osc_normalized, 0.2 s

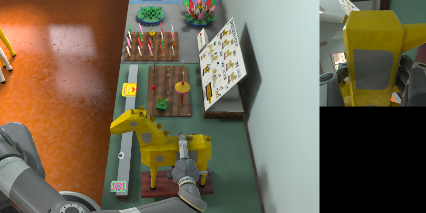R 660 -185 205, 42 84 -34, -15 -30 -94, 102, tips 0 -64 176, 30 61 178, 0 61 178, -30 61 178. Base. Camera 279 -698 1266, 31 55 -78, 87 -50 -1

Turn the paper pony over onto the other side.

[0.044, -0.006, -0.003, -0.198, 0.102, -0.034, -0.14, 0.000, 0.000, 0.000, 0.000, 0.000, 0.000, 0.000, 0.000, 0.000, 0.000, 0.000, 0.000, 0.000, 0.000, 0.000]
